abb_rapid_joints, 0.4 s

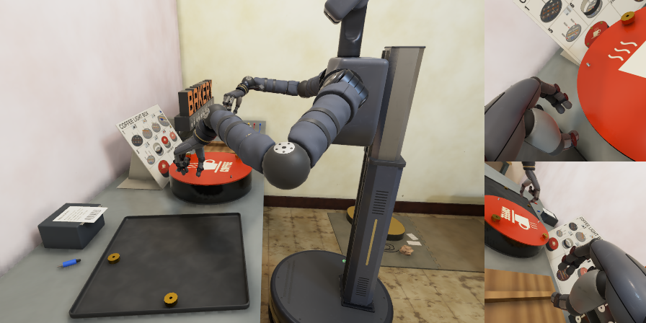R joints 52 65 -47 84 131 -66 -69, 550 -302 209, 14 41 -90, 30 85 44, 35, tips 15 22 125, 24 71 126, 6 72 125, -10 40 66, -21 39 60. L joints 42 65 -46 121 50 -69 43, 508 275 136, 1 -1 -100, -99 14 -1, 35, tips 14 -22 124, 23 -72 125, 7 -72 125, -10 -40 66, -22 -39 60. Torso joints 652. Base. Camera 134 1036 504, 24 -90 -37, -97 -26 0
T_ROB_R: MoveAbsJ [52.4,65.4,-46.9,83.5,131.0,-65.9,-68.7], vmax, fine, tool0;
T_ROB_R: g_MoveTo 35.0;
T_ROB_R: Set_thumb [14.9,21.8,124.8];
T_ROB_R: Set_index [23.9,71.3,125.7];
T_ROB_R: Set_middle [6.3,72.1,125.3];
T_ROB_R: Set_ring [-9.7,39.9,65.8];
T_ROB_R: Set_little [-21.4,38.8,59.7];
T_ROB_L: MoveAbsJ [42.5,65.5,-46.3,121.2,49.6,-68.9,42.6], vmax, fine, tool0;
T_ROB_L: g_MoveTo 34.8;
T_ROB_L: Set_thumb [14.4,-22.0,124.0];
T_ROB_L: Set_index [23.3,-71.8,125.0];
T_ROB_L: Set_middle [6.6,-71.9,125.4];
T_ROB_L: Set_ring [-10.0,-40.2,65.7];
T_ROB_L: Set_little [-21.5,-38.8,59.7];
Set_torso [651.6];
Set_base [0.0,0.0,0.0];

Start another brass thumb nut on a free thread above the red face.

T_ROB_R: MoveAbsJ [52.5,65.4,-46.9,83.6,130.9,-65.9,-68.6], vmax, fine, tool0;
T_ROB_R: g_MoveTo 35.1;
T_ROB_R: Set_thumb [15.0,21.6,124.8];
T_ROB_R: Set_index [23.9,71.4,125.7];
T_ROB_R: Set_ring [-9.8,39.9,65.7];
T_ROB_R: Set_little [-21.2,38.8,59.8];
T_ROB_L: MoveAbsJ [43.4,65.4,-45.4,114.0,39.9,-81.5,65.8], vmax, fine, tool0;
T_ROB_L: g_MoveTo 34.9;
T_ROB_L: Set_thumb [14.5,-22.3,124.1];
T_ROB_L: Set_index [23.8,-71.3,124.9];
T_ROB_L: Set_middle [6.6,-72.0,125.4];
T_ROB_L: Set_ring [-10.0,-40.2,65.4];
T_ROB_L: Set_little [-21.3,-38.7,59.8];
